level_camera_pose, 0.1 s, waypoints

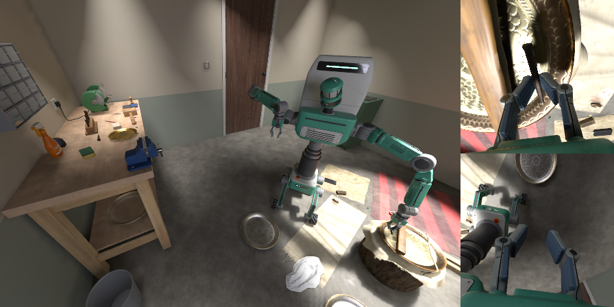R 342 587 1090, 0 100 0, -89 0 45, 30. L 1229 1159 717, 3 100 -1, -86 3 50, 10. Base. Camera 1515, 1 57 82, 100 -1 0
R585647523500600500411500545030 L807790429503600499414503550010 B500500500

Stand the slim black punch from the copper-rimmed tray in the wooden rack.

L807782429502600499414502550000 B500499500
